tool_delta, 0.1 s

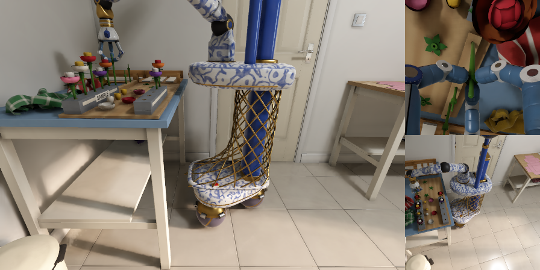R -440 52 1033, 0 100 0, -98 0 17, 11, tips 0 -14 132, 11 6 132, -12 6 132. Base. Camera 1015, 0 39 92, 100 -1 0

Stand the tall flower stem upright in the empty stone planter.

R517474467500500501489t500504498i493497495m506497496 B500500500
